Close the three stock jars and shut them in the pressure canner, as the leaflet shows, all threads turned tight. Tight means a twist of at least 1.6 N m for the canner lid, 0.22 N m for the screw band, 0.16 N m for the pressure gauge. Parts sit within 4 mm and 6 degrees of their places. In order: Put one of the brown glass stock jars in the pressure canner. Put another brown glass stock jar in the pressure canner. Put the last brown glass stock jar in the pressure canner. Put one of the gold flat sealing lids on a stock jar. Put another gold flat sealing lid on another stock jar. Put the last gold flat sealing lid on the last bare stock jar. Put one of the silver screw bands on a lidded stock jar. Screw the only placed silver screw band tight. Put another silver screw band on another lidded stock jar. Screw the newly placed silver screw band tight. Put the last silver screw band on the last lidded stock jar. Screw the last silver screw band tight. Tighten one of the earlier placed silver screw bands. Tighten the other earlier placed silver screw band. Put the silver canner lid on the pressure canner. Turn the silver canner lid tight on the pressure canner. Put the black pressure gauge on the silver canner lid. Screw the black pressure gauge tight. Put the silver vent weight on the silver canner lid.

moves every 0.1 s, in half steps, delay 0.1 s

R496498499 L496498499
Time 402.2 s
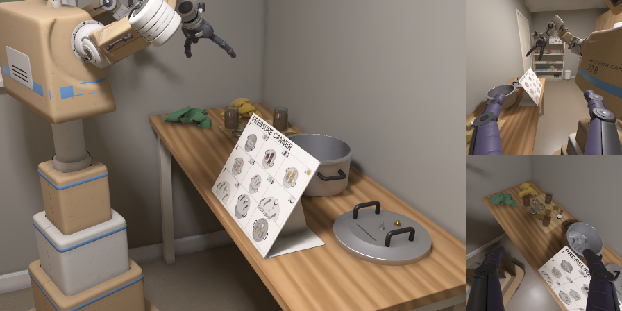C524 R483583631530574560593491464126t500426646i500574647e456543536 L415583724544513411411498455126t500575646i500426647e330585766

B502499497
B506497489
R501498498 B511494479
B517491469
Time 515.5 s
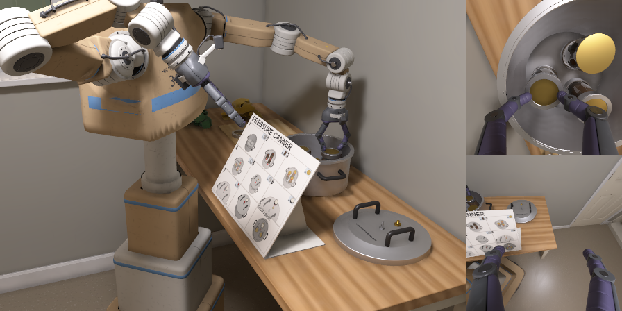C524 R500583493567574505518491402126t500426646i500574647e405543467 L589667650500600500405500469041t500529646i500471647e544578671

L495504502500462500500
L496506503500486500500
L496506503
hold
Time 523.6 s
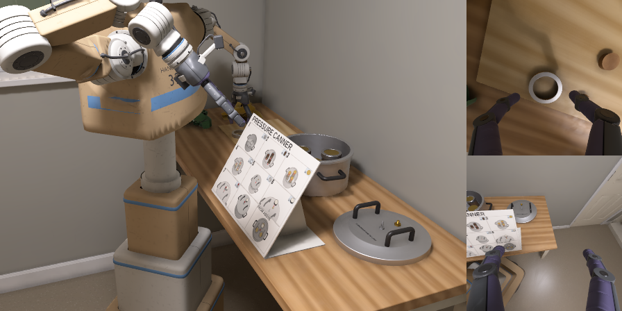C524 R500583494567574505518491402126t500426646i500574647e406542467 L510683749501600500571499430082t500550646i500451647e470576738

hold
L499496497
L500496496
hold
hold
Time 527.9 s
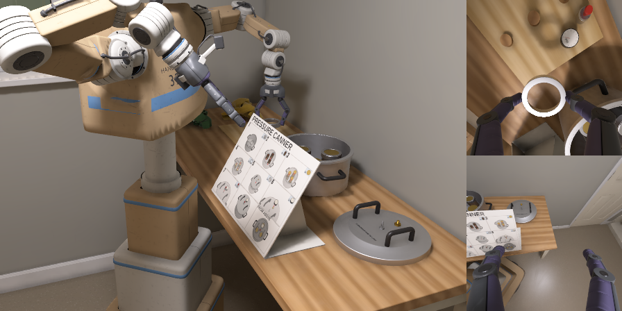C524 R500583493567574505518491402126t500426646i500574647e406542467 L541658688501600501599499486065t500541646i500459646e513567726

L547478403498470499500e587478426
L548482405498470499500
L548484405500470500500
L547486403500470500500
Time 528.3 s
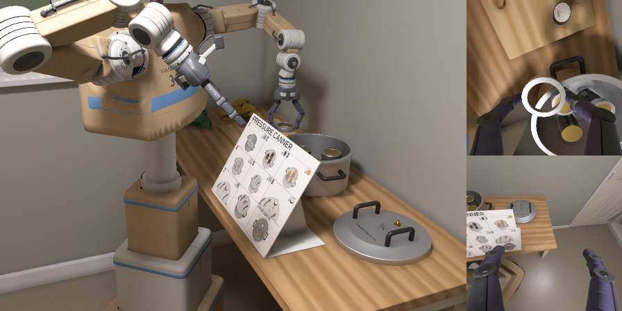C524 R500583493567574505518491402126t500426646i500574647e406542467 L552655666501600501600499508065t500541646i500459646e531563709

L547490403498470499500
L546494404498472499500e547486403
L546498404498472499500e541488397
L543504414499474497500e530502406
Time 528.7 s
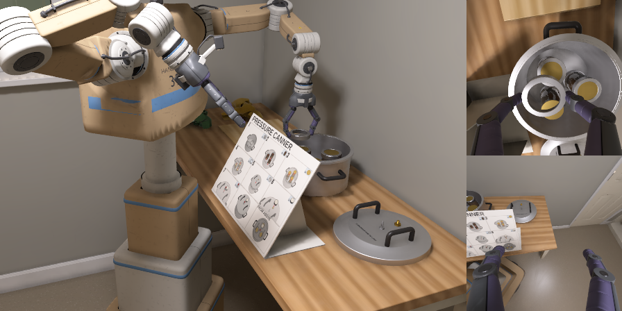C524 R500583493567574505518491402126t500426646i500574647e405542467 L563654644500600501595499530065t500541646i500459646e541561687

L537514427498476499500e520512412
L525522448498484499500e512520435
L515526469499490497500
L506520487
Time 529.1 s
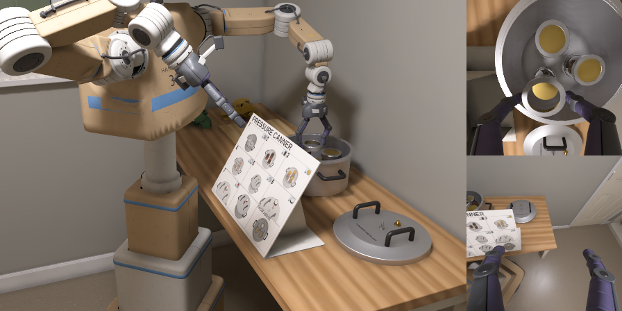C524 R500583493567574505518491402126t500426646i500574647e405543467 L569659632500600501590499543065t500541646i500459646e545565673

hold
hold
hold
hold
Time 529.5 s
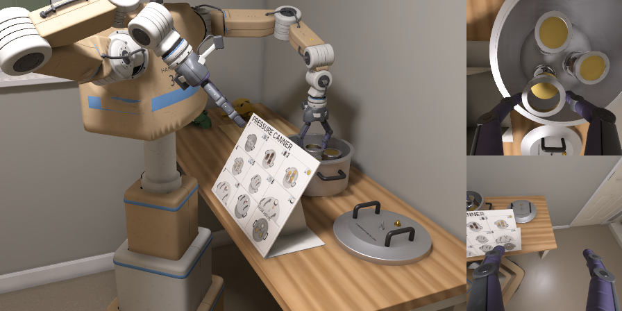C524 R500583493567574505518491402126t500426646i500574647e405543467 L569660631501600501590499543065t500541646i500459646e545565672

hold
L498498504
L499498506
hold
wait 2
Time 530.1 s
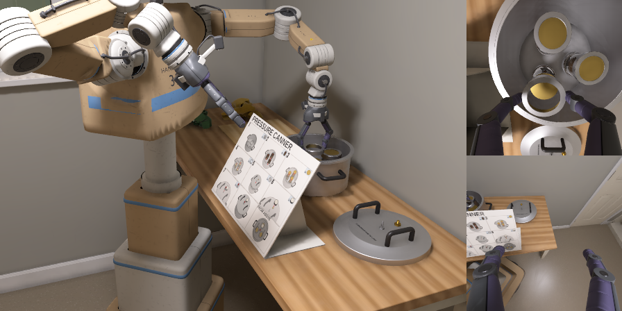C524 R500583493567574505518491402126t500426646i500574647e405543467 L569660632501600501590499543065t500541646i500459646e545565672

L499516502
L499534502
L501542503
L501542503
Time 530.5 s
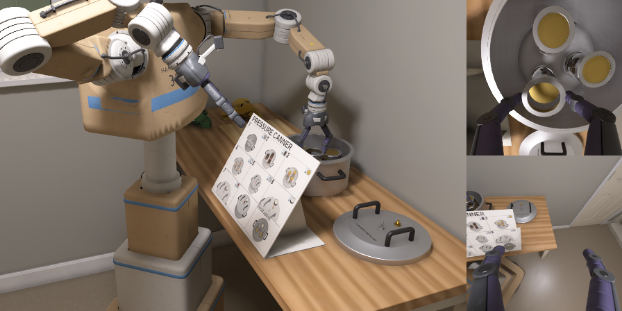C524 R500583493567574505518491402126t500426646i500574647e406542467 L570666631501600501590499543065t500541646i500459646e545569671

L498532504
L497516501
L496506503
hold
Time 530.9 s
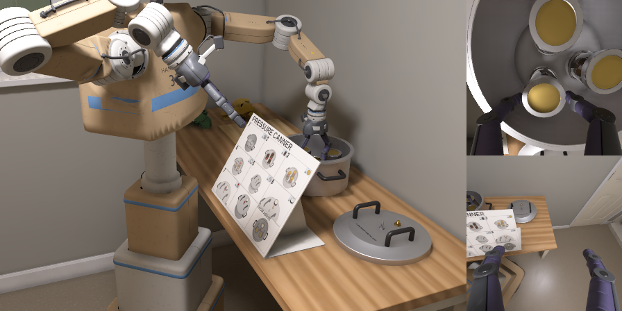C524 R500583493567574505518491402126t500426646i500574647e405543467 L570671631501600501590499543065t500540646i500459646e545573670

hold
L499502502
L499506502500504500500
L499504502500528500500
L498504504500556500500
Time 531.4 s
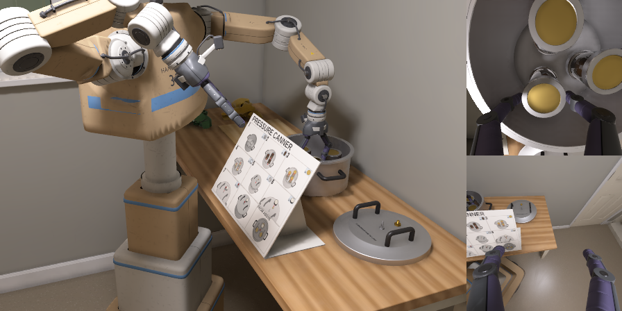C524 R500583493567574505518491402126t500426646i500574647e406542467 L570672631501600501592499539064t500540646i500459646e545573669

L498504504500582500500
L498504504500598500500
L496504503500606500500
L496504503500604500500
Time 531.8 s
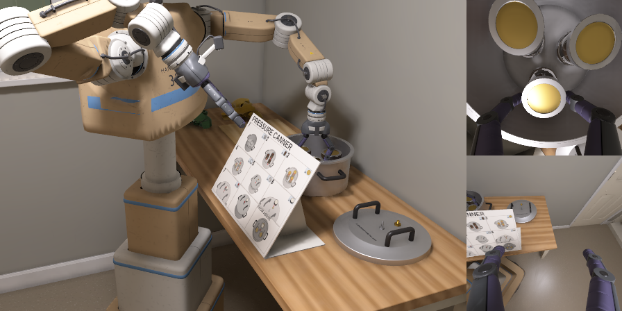C524 R500583493567574506518491402126t500426646i500574647e406542467 L570672631501600500598499478065t500540646i500459646e545569668

L496504503500592500500
L496504505500574500500e499506502
L496504505500542500500
hold
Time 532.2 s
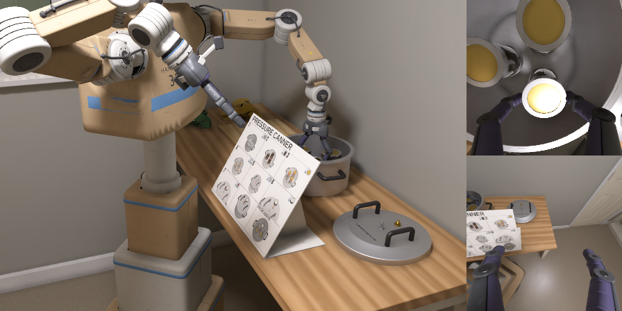C524 R500583493567574506518491402126t500426646i500574647e406542467 L570672631502600499567498426064t500541646i500459646e545569668

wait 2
L496502505t500494499i500509499
L496500505t500501500i500501500
L496498503t500502500i500498500
L496496503t500503500i500496500
L496488503
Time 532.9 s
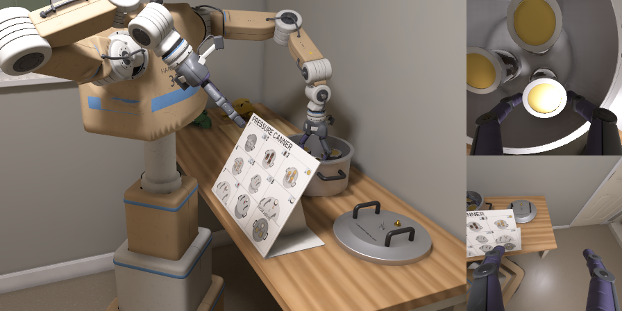C524 R500583493567574505518491402126t500426646i500574647e405543467 L570672631501600499565499424069t500543646i500458646e545568668

L496480503
L498474504
L499476502
L497486501
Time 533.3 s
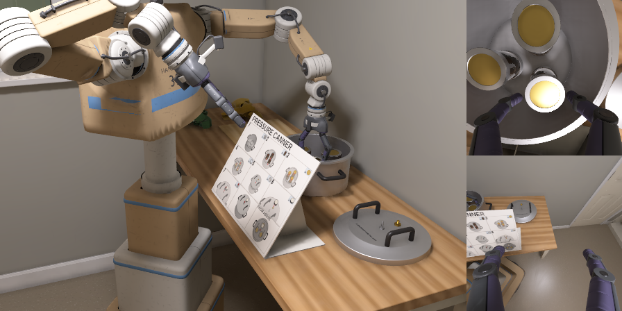C524 R500583493567574505518491402126t500426646i500574647e405543467 L570667632501600499565499424072t500545646i500456646e545565670

hold
hold
hold
L498498504500470500500t500488500i500512501
L499496502500436500500
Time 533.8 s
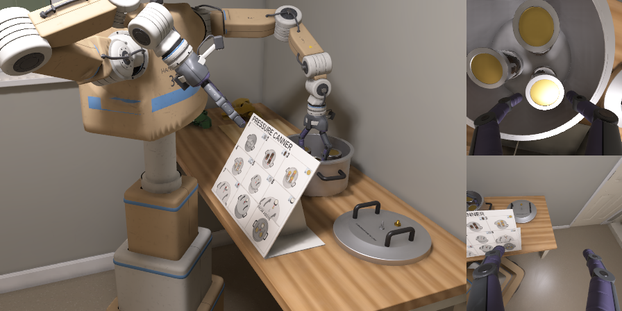C524 R500583493567574505518491402126t500426646i500574647e405543467 L570667631501600500568499426072t500545646i500456646e545566670

L499498502500410500500t500488500i500512500
L498498504500394500500t500497499i500505499
L498498504500386500500t500488498i500518496
L499498502500384500500t500496499i500506499
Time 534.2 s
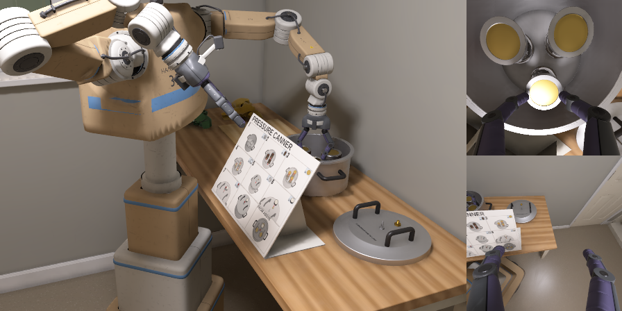C524 R500583493567574505518491402126t500426646i500574647e405543467 L570667632501600501599499489047t500532646i500468646e545570671

L497500501500388500500t500486497i500519495
L499498502500386500500t500503501i500495502
L499498502500388500500
L499498502500384500500e497510496
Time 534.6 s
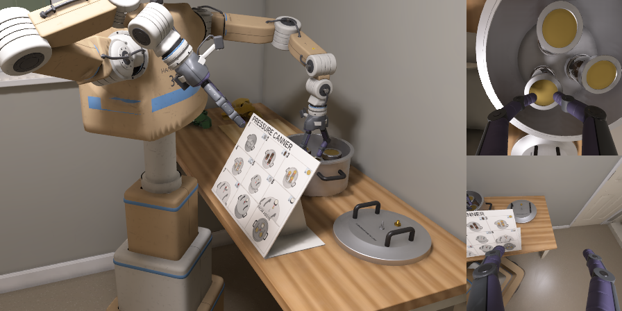C524 R500583493567574505518491402126t500426646i500574647e405543467 L570667631500600501574499568028t500524644i500479645e544575671

L498498504500386500500t500503501e502492492
L499498502498388499500e503492495
L497498501500386500500e501498494
L496498503500386500500e499498497
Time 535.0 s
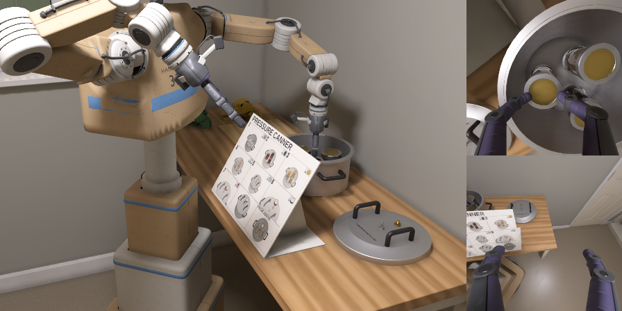C524 R500583493567574505518491402126t500426646i500574647e405543467 L570667631499600501496499600041t500529646i500472647e544574671

L498498504500386500500e498500499
L498498504500388500500e498500499
L499500502500388500500
L499500502500388500500e496512503
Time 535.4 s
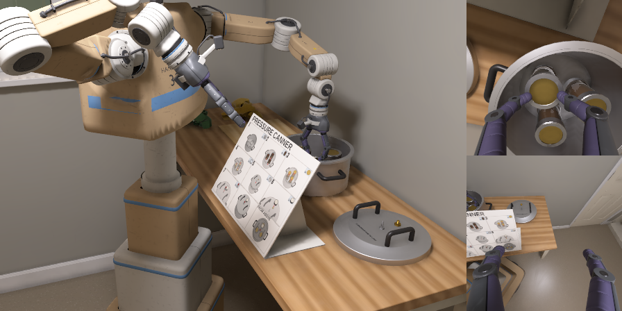C524 R500583493567574505518491402126t500426646i500574647e406542467 L570667631499600501421499561041t500529646i500472647e544575671

L496498503500404500500
L496498503500424500500
L498504504500456500500
L498508504500486500500
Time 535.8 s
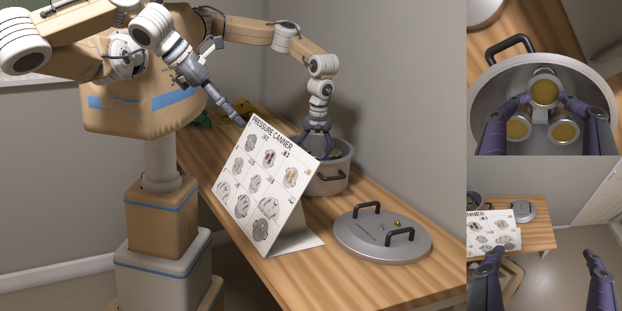C524 R500583493567574505518491402126t500426646i500574647e406542467 L570668631498600500400498501041t500529646i500472646e544577672

hold
L496506503
Li500498501
hold
L496506503500506500500t500502500i500496501
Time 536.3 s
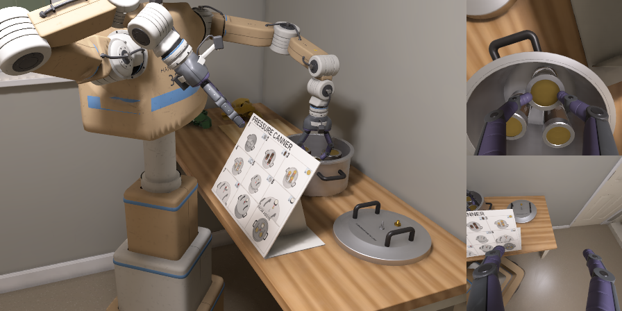C524 R500583493567574505518491402126t500426646i500574647e406542467 L570668631499600500400499498040t500529646i500473646e544578672

L496510503500530500500i500495502
L496514503500560500500t500503500i500494502
L496514503500586500500e503490488
L496514505499602502500t500503501i500493502e503486488
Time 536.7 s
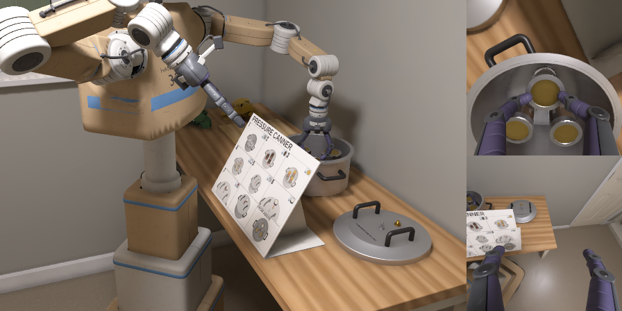C524 R500583493567574505518491402126t500426646i500574647e406542467 L570668631500600500404500528040t500530645i500473645e544576671

L496514505501608503500i500492502e503492484
L496514505502610501500i500491503e503492484
L495514506500610500500t500504501e503488488
L497514507500612500500i500490503e504488487
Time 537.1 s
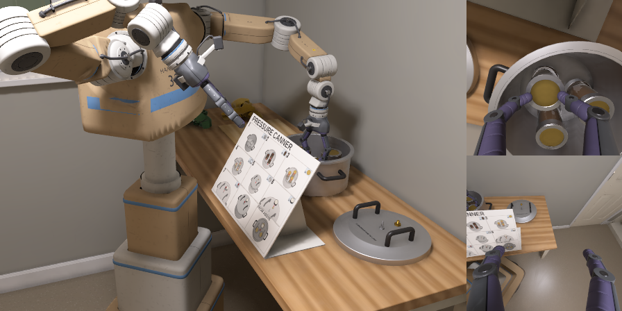C524 R500583493567574506518491402126t500426646i500574647e406542467 L570668631500600501452499588040t500530645i500473645e545571670

L497514507502612501500t500504502i500489503e502488483
L499514506502612501500t500505502e500488482
L499516506502610501500i500489503e501488480
L499516506501610498500t500507502i500489504e503494488
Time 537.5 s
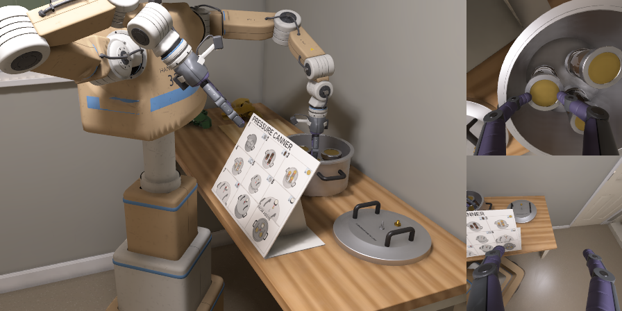C524 R500583493567574505518491402126t500426646i500574647e406542467 L570668631500600501532500595040t500529646i500472646e545567667

L497516505501610498500i500488504e500504496
L497516505502610501500e501512494
L497516505502612501500t500507501i500488503e500514496
L497516505501612498500t500507501i500488503e500512500
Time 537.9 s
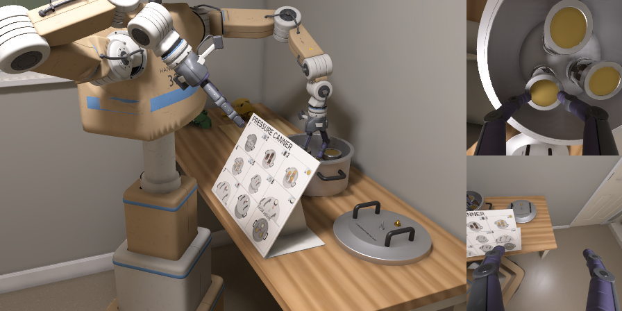C524 R500583493567574506518491402126t500426646i500574647e406542467 L570668631500600500591500542042t500529646i500471646e545566667

L496518505501612498500t500508501i500487503e502510496
L496518505501614498500t500505501e497510496
L495520506501612498500t500498499i500495502e501516498
L497522507500612496500t500490498i500509499e501516503
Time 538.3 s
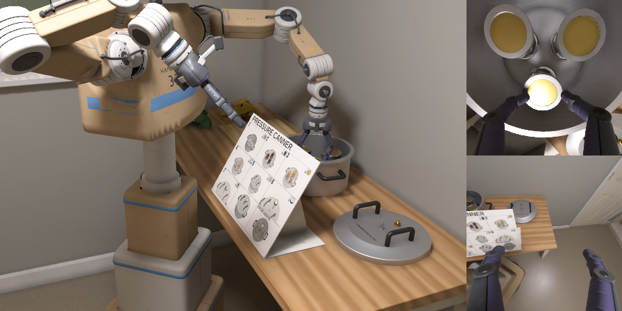C524 R500583493567574506518491402126t500426646i500574647e406542467 L570668631499600500592500461054t500537647i500466646e545567667

L497524507498610495500t500490498i500513499e500514504
L497524507499608497500t500493499i500509500e499516502
L498524504499594497500t500494499i500509500e500520500
L498524504498578499500t500493499i500510500
